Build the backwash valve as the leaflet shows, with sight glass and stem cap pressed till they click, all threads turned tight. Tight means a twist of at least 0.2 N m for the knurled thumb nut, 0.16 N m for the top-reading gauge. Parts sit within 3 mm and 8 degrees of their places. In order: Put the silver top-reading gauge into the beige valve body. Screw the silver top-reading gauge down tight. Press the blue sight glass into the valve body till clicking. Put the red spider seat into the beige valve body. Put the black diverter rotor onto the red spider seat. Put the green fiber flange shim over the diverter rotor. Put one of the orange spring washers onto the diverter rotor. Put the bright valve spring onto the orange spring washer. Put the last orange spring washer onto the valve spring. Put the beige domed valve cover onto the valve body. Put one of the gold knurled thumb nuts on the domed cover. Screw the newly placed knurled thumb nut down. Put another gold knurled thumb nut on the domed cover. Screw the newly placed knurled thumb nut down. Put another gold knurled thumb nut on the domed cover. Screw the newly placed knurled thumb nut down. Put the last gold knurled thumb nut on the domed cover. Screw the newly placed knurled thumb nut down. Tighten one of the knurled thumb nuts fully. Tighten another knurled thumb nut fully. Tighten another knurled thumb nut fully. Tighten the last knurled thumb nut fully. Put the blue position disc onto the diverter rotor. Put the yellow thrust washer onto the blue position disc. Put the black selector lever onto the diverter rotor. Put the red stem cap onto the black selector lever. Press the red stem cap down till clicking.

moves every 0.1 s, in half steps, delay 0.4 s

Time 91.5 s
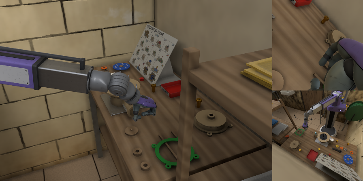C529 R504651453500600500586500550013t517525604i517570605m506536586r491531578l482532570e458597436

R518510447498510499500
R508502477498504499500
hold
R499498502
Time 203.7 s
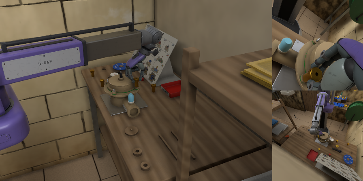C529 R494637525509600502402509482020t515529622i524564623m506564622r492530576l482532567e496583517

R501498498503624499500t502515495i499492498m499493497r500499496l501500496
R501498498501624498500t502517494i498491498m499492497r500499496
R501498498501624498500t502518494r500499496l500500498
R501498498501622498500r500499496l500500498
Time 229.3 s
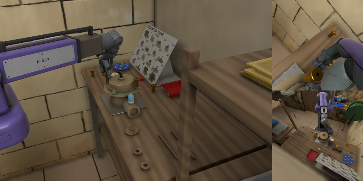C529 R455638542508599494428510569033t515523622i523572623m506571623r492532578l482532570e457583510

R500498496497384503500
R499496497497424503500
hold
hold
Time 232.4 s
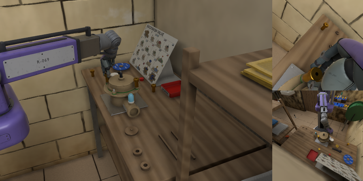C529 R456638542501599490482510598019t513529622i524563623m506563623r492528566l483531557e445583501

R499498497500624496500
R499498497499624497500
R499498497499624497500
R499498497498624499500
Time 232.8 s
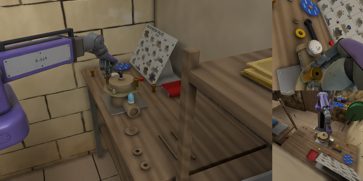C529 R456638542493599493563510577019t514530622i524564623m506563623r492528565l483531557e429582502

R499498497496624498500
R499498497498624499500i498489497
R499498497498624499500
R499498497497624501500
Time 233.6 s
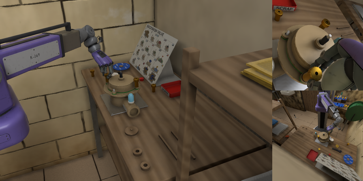C529 R455638541494600508566510426019t515530622i524564623m507563623r492528564l483531556e428583535

R499498497499516502500
hold
hold
Rt503512496i498493498m499494497r500500499
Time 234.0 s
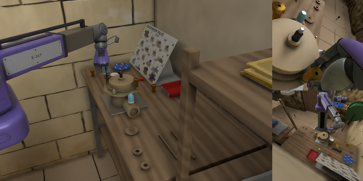C529 R455638542501600509498509400019t515530622i524564623m507563623r492528564l483531556e440583543

R501498498500498500500t501504499i499498500m500498499
Rt500499500i500501500m500501500r499500500l499500500
R501498498502490501500r499500500l499500500
R502498496502452501500t500499500m500501500r500500499l501500500
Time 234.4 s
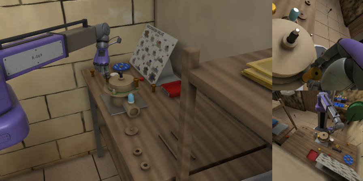C529 R455638542501600509495509400019t515529622i524564623m507562623r492528564l483531556e441583543

R502498496500410500500i500501500r501500500l501500500
R501498498500386500500t500497500i500503500m500503500
R503498499501378498500t500494500i500507500m500508500r500500503l500500502
R503498499501376498500t500496500i500508500r499501506l500500509
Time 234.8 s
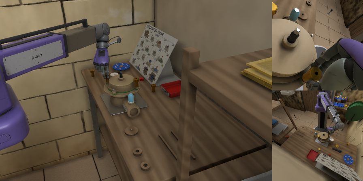C529 R455638542500600509501509400022t515528622i524566623m506564623r492528564l482531556e438583542

R501498498501376498500i500508500m500504500r499500506l500500507
R500500500503378499500m500502500r499502509l499501509
R502500501503376499500t500501499i500502500
R500500500502378501500i500499500m500503500r499502505l500501505
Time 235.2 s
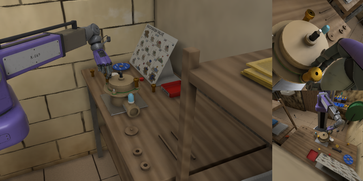C529 R456638542493600506572509431031t515524623i524570623m506570623r493528566l483531557e425583530

R500500500502376501500l500501504
R500500500504376502500i500498500r500501502
R500500500504376500500i500497500
R500500500504378502500m501503501l500501502
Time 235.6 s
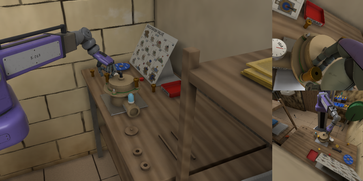C529 R456637542491600498599509510035t515523622i524576623m506570623r492530576l482531567e423582512

R500498500504378502500m500501500
R500496500504378502500m500499500
R500496500504376502500
R498496499501376503500
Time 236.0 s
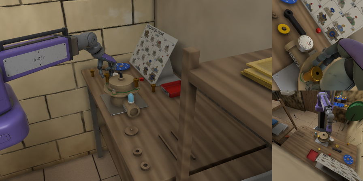C529 R455638542495599491556510582034t516524622i524573623m506572623r491531578l482532570e433583500

R498498499501376503500
R498498499501376503500
R499496497498378504500
R500496496498376504500
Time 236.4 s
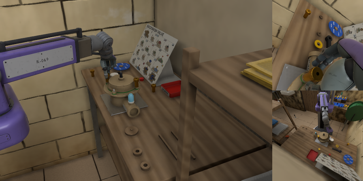C529 R456638542504600491475510596033t516524622i524572623m506572623r492531578l482532571e450583503

R499496497499376502500
R499498497499376502500
R499496497497384501500
R500496496497424501500
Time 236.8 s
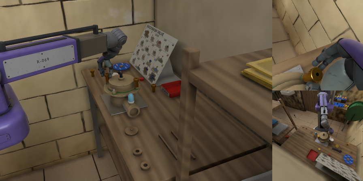C529 R455638542509599496411510544033t516524622i524572623m506572623r492531578l482532571e461583518

R499496497497470501500
hold
hold
Ri500499500m500499500
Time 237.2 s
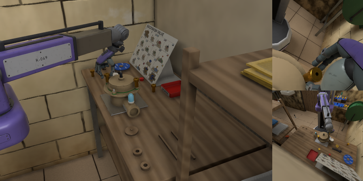C529 R455638542509600504407510464033t516524622i524572623m506572623r492531578l482532571e460583534

Rt499504500i500495500m500496500
Rm500496500
Ri500495500m500496500
Rt500504500i500495500m500496500
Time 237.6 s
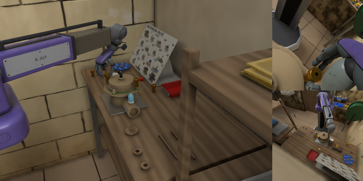C529 R455638542508600504409509459033t516524622i524572623m506572623r492531578l482532571e460583534

Rt500499500i500495500m500496500
Ri500495499m500496500
Ri500499500m500496500
Rm500495500
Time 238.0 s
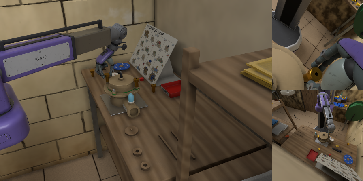C529 R455638542508600504409509459024t515527622i524566623m506567623r492531578l482532571e460583534

Rt500501500m500499500
Rt501508498i499496499m500497498r500500498l501500499
Rt502514496i499493498m500494497r500499496l501499496
R501498498500506500500t502516496i499492498m500493497l502499496
R501498498500546500500t501511497i499494499m500494498r500499496l502499496
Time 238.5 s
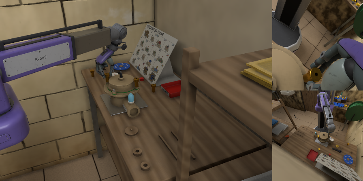C529 R455638542508600504409509459023t515526622i524564623m506563623r492531578l482532571e460583534

R501498498500592500500r500499496l502500496
R501498498500618500500t501511496i498493498r500499496l501499496
R501498498502624501500t502513496i498492498m499492497r500499496l501499496
R501498498503624499500t503515495i498491498m499491496r500499496l500499496
R501498498503622499500t503516495r500499496
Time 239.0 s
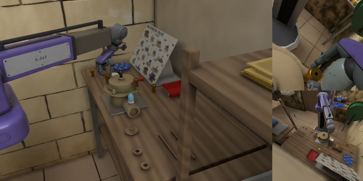C529 R455638542509600502403509478020t515528621i524564623m507563623r492530575l483531566e462583529

R501498498501622498500r500499496l500500497
R502498496500624500500r500499496
R502498496501624498500
R502498496501624498500i499492498r500500496l500501499
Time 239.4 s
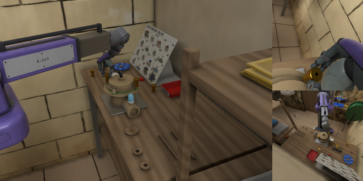C529 R455638542507600494420509559019t514528621i523563623m506562622r492529570l484530560e458583511

R501498494501622498500
R501498494501624498500
R500498496502622496500
R500498496500622496500
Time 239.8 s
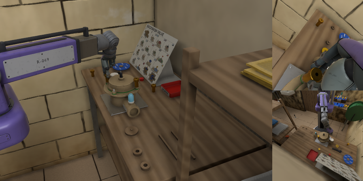C529 R456638542500599490493510599019t514528621i523562623m506562622r492528567l483530558e443583500

R498498495499622497500
R498498495499626497500
R498498495499626497500
R498498495498624499500
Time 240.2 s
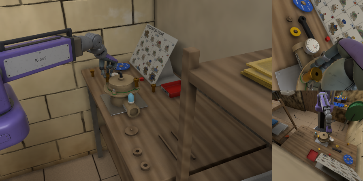C529 R456638542493600494570510571019t514529621i524563623m506563622r492528565l483531557e428583503

R497498497498622499500
R497498497497624501500
R497498497497624501500
R497498497497624501500
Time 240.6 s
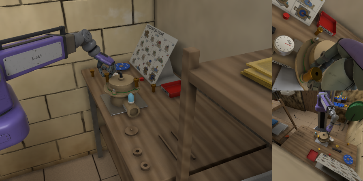C529 R456638542491600502599509492019t514529621i524564623m506563622r492528565l483531557e422583519

R496498498497622501500
R496498498499616502500
R496498498499576502500
R499498497499532502500
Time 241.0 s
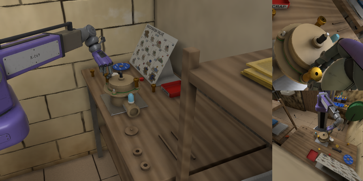C529 R456638542495600508559510420019t514529621i524564623m506563622r492528565l483531557e430583536

R499498497499506502500t505513496r500501498
Rt506515495i498490497
hold
Rt503508498i499495499m500495498r500500499
